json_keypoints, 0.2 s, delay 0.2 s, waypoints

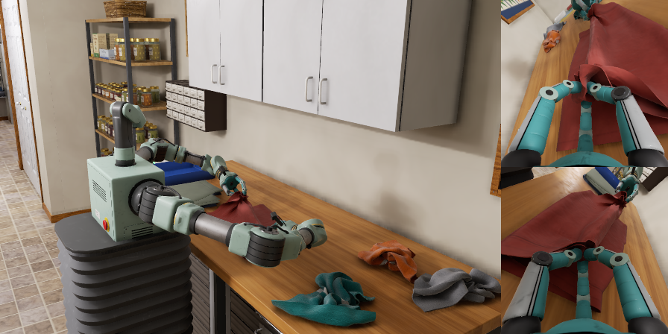R 463 -221 69, 0 93 -38, 100 3 8, 3, tips 0 -12 143, 7 2 143, -8 2 144. L 563 137 89, 0 -94 -35, -100 2 -8, 5, tips 0 8 145, 9 -6 145, -13 -4 144. Base. Camera -447 -1469 765, 53 80 -28, 84 -55 1
{"right": {"points": [462.6, -331.7, 114.7, 451.2, -220.9, 68.6, 473.8, -220.2, 70.4], "thumb": [0.0, -12.2, 143.0], "index": [7.4, 2.3, 142.9], "middle": [-8.0, 1.5, 144.1]}, "left": {"points": [562.5, 249.7, 130.6, 550.4, 137.5, 87.9, 575.7, 136.9, 89.9], "thumb": [0.0, 8.3, 144.9], "index": [8.6, -6.4, 145.4], "middle": [-12.6, -3.7, 144.1]}, "base": [0.0, 0.0, 0.000]}

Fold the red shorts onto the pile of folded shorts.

{"right": {"points": [471.6, -333.2, 110.0, 451.6, -222.4, 63.8, 491.6, -221.1, 67.1], "thumb": [0.0, 7.5, 130.5], "index": [-19.7, -11.8, 120.3], "middle": [20.7, -12.2, 119.6]}, "left": {"points": [574.9, 251.0, 123.0, 553.4, 138.6, 80.7, 597.7, 137.7, 84.0], "thumb": [0.0, -15.8, 128.2], "index": [-22.5, 12.6, 118.1], "middle": [17.0, 10.4, 121.1]}, "base": [-0.3, 0.0, 0.000]}
